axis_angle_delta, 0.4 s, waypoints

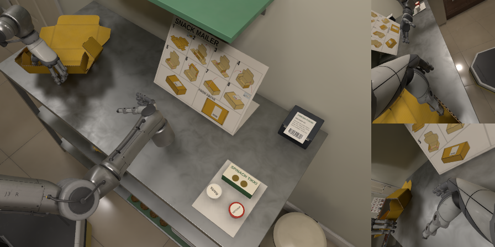R 675 -230 932, -23 95 -19, 89 13 -43, 104, tips 9 -10 133, 25 113 135, 7 113 135, -11 113 131. L 562 114 956, -15 23 -96, -22 94 26, 104, tips 9 10 133, 25 -111 135, 7 -113 135, -11 -113 131. Base. Camera 278 -821 1872, 41 33 -85, 62 -78 0

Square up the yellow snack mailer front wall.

right rotation: -0.84 -0.41 -0.35 0.4; gripper: 10.4; thumb: 0.0 0.0 0.0; index: 0.0 -0.1 0.0; middle: 0.0 0.0 0.0; ring: 0.0 0.0 0.0
left position: -0.8 0.7 -2.0; rotation: 0.04 0.06 1.00 32.0; thumb: 0.0 0.0 0.0; index: 0.0 -0.2 0.0; middle: 0.0 0.1 0.0; ring: 0.0 0.1 0.0
base: 0.0 0.1 0.0
